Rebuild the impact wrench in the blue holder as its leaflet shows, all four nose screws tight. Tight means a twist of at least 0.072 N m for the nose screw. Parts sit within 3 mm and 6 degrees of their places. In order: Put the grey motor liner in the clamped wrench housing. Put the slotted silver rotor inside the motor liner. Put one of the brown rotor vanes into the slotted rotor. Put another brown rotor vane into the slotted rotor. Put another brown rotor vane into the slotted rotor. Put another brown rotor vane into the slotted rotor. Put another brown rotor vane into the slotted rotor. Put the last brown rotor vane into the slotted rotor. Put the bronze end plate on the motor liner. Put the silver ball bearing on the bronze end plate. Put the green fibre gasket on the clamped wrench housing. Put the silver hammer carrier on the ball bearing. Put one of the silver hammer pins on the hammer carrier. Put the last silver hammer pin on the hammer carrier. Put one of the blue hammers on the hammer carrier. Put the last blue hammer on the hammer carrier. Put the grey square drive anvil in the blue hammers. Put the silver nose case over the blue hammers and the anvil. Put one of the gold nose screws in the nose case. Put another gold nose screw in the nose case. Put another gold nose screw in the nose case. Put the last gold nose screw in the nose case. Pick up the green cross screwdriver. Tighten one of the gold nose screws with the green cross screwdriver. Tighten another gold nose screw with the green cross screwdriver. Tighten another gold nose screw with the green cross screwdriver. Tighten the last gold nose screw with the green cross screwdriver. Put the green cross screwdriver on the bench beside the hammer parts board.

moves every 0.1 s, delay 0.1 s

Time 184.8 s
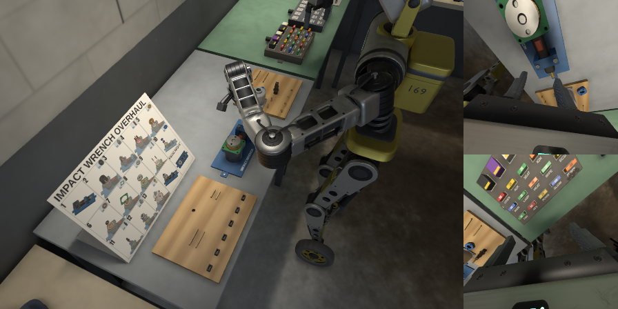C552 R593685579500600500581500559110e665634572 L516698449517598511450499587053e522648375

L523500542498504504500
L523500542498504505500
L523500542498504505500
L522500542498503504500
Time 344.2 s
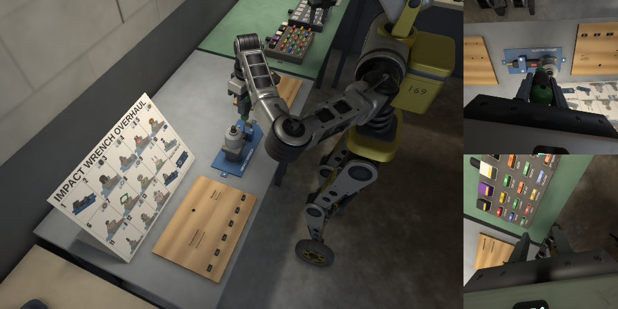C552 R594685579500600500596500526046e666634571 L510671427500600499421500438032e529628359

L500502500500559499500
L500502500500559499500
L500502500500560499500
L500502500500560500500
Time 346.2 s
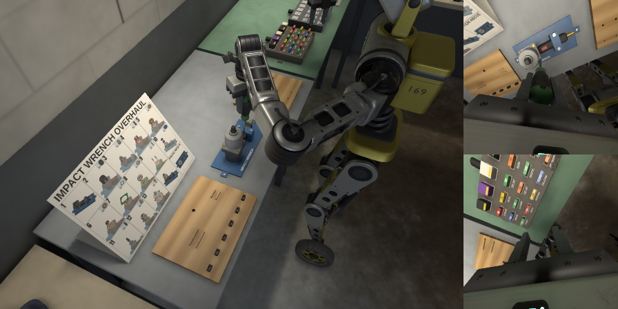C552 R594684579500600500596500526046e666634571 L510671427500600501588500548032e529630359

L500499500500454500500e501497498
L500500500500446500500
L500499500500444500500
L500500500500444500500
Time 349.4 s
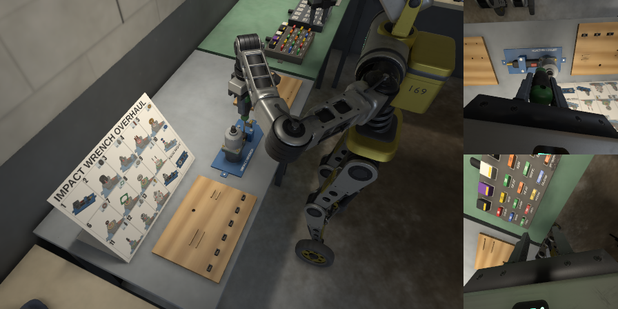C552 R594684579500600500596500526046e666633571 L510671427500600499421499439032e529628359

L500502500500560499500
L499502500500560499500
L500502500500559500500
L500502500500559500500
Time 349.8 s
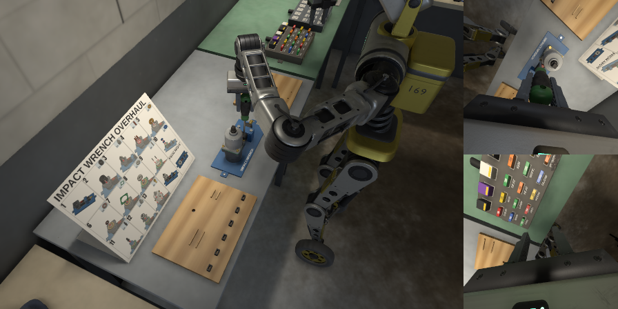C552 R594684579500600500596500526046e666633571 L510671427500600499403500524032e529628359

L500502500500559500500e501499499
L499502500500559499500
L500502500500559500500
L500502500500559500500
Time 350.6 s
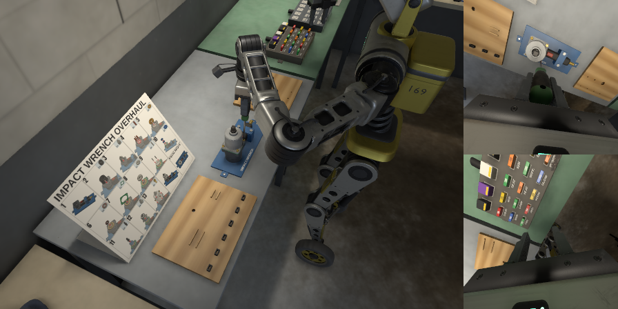C552 R594684579500600500596500526046e666633571 L510671427499600500544500590032e530629358

L500502500500555499500
L499502500500534499500
L500502500500512500500
hold
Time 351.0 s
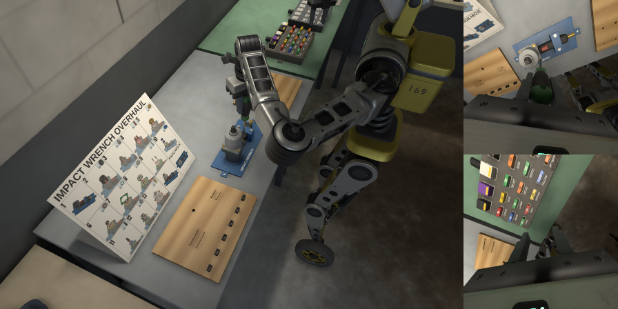C552 R594684579500600500596500526046e666633571 L510671427500600501589500545032e530630358

hold
L499499500500497500500
L499497500500491500500
L500497500500472500500
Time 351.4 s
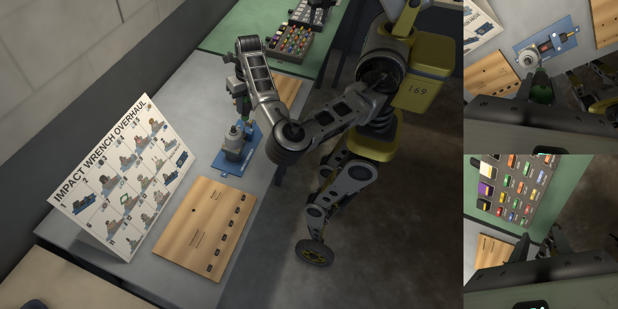C552 R594685579500600500596500526046e666633571 L510671427500600501588500548032e530630358

L500498500500454501500
L500500500500446500500e500496501
L500500500500444500500
L500499500500444500500
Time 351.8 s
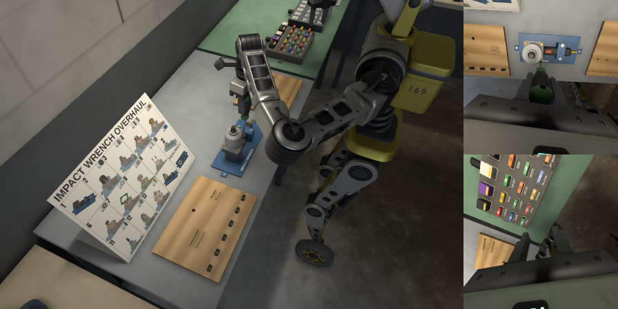C552 R594685579500600500596500526046e666634571 L510671427499600500536500593032e530629359

L500499500500444500500
L500500500500444500500
L500500500500444500500e500497500
L500500500500444500500
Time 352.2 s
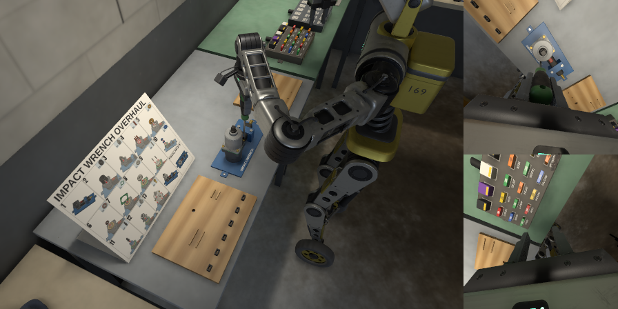C552 R594684579500600500596500526046e666633571 L510670427499600499453501588032e529628359

L501500500500444500500
L501500500500444500500
L500500500500444501500
L500500500500443501500e501496499
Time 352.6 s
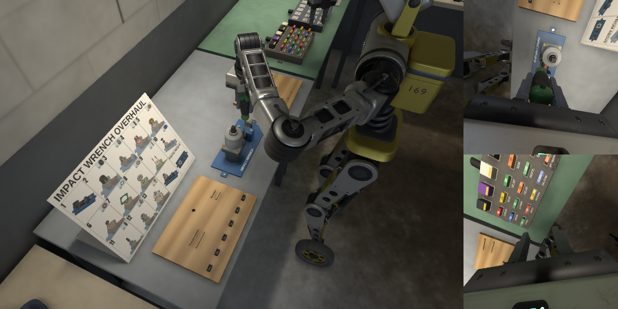C552 R594684579500600500596500526046e666633571 L510670427500600499402500522032e529628359

L500500500500444500500
L500499500500444500500
L500500500500444500500
L500500500500444500500
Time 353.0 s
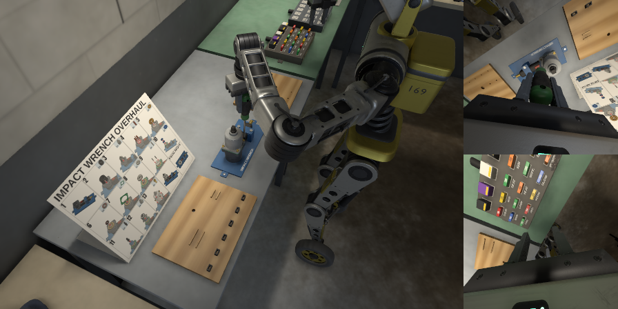C552 R594684579500600500596500526046e666633571 L510670427501600499420500440032e529627359

L500500500500444500500e501497499
L500500500500444500500
L500499500500444501500
L501500500500443500500
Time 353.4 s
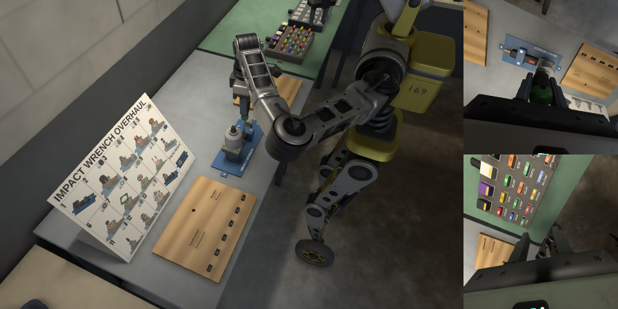C552 R594684579500600500596500526046e666633571 L510670427501600500493500400032e530627359

L500500501500447500500e501497499
L500502500500468500500
L500503500500492500500
L500503500500515500500
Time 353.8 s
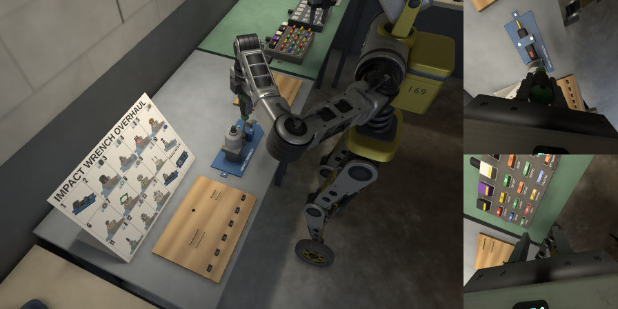C552 R594685579500600500596500526046e666634571 L510671427501600500552500414032e530626358

L500502500500533500500
L500502500500547500500
L500502500500556500500
L500502500500559499500e499501501
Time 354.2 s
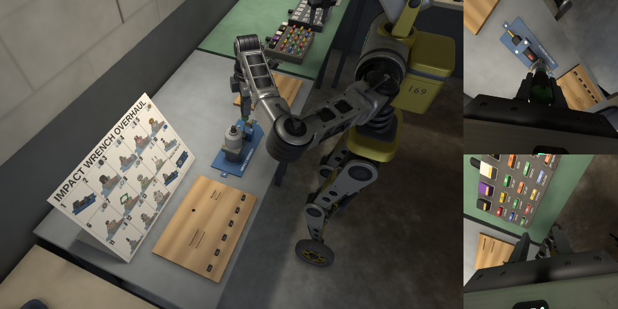C552 R594684579500600500596500526046e666634571 L510671427501600500499500400032e530627359

L500502500500559499500
L500502500500559500500
L500502500500560500500
L500502500500560499500e500500500
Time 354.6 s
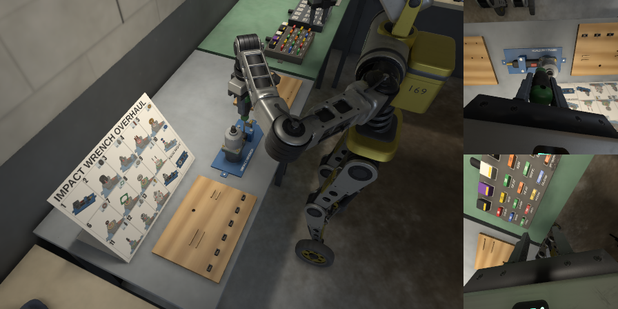C552 R595685579500600500596500526046e666633571 L510671427500600499421500438032e529628359

L500502500500559499500
L500502500500559500500
L500502500500560500500
L500502500500560499500e501499498
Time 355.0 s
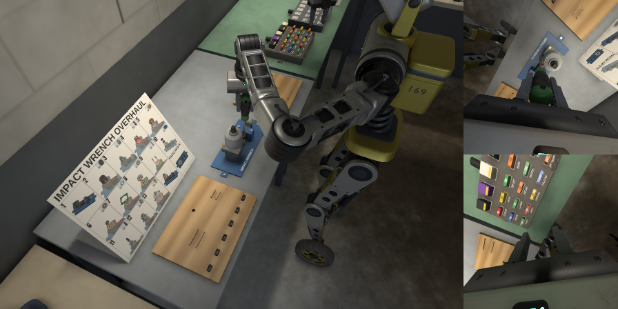C552 R595684579500600500596500526046e666634571 L510671427499600499403500523032e529628359

L500502500500559499500
L500502500500559500500
L500502500500559500500
L500502500500559499500
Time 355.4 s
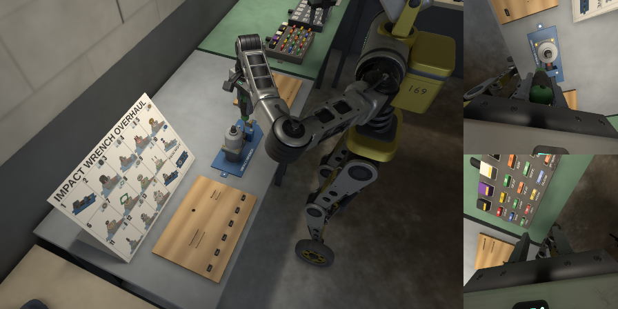C552 R594684579500600500596500526046e666633571 L510671427499600499458500591032e530629359

L500502500500559499500
L500502500500559500500
L500502500500559500500e501499499
L500502500500559500500
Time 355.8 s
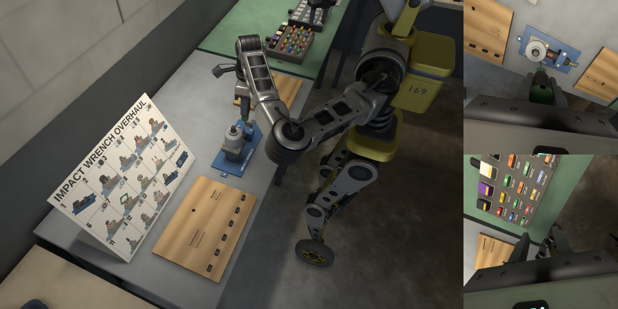C552 R594684579500600500596500526046e666633571 L510671427499600500544500590032e530629358

L499502500500555500500
L499502500500535500500
hold
L500502500500502500500
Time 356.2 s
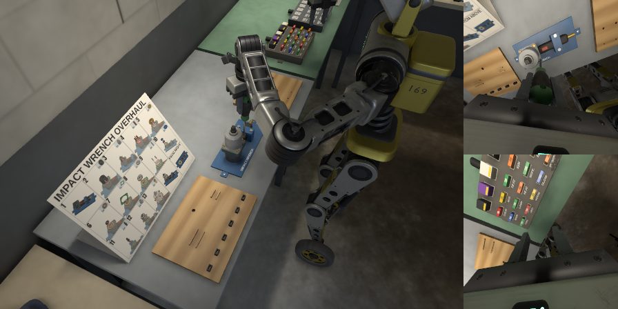C552 R595684579500600500596500526046e666633571 L510671427499600501589500546032e530630358

hold
L500501500
L499499500500497500500
L499497500500491500500
L500497500500473500500
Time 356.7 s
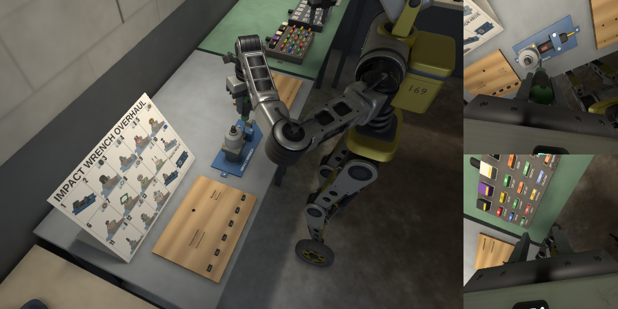C552 R594685579500600500596500526046e666633571 L510671427500600501587500549032e530630359

L500498500500454500500
L500500500500445500500e501497498
L500500500500444500500
L500500500500444500500
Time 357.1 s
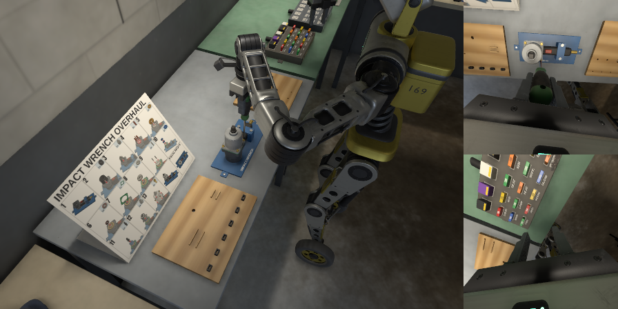C552 R594684579500600500596500526046e666633571 L510671427499600500546500589032e530629359

L500500500500444500500
L500500500500444501500
L500499500500444501500e500495501
L500499500500444500500
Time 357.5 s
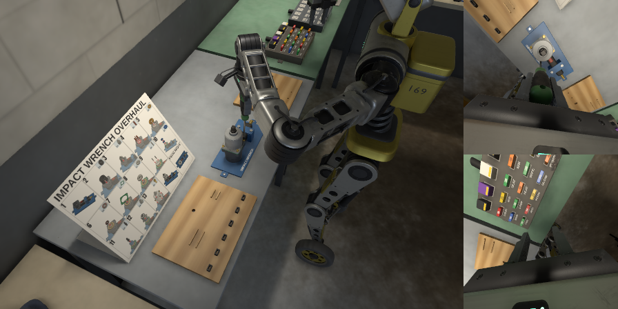C552 R594684579500600500596500526046e666633571 L510671427499600499453500588032e529628359

L500500500501444500500
L500500500500444500500
L500500500500444500500
L501500500500444500500e500497501
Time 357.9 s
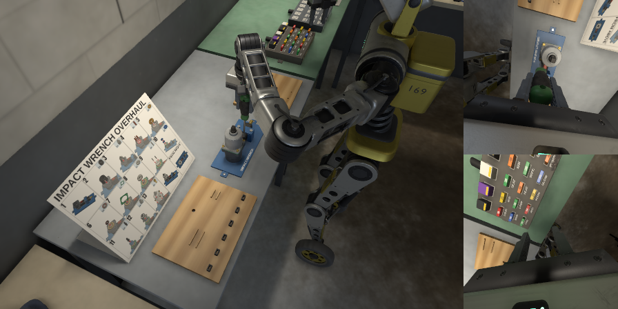C552 R594684579500600500596500526046e666633571 L510670427500600498402500522032e529628359

L501500500500443500500
L500499500500443501500
L500500500500444500500
L500500500500444500500e501497499
